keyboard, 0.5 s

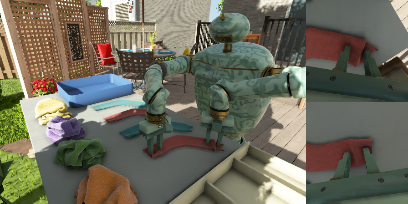R 11 418 541, -1 100 0, -78 0 -63, 29. L 240 417 578, 0 100 0, 95 0 -30, 30. Base. Camera 1232, 0 39 92, 100 -1 0

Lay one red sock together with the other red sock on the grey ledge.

R> d5 w4 x15 L> a5 w2 x15
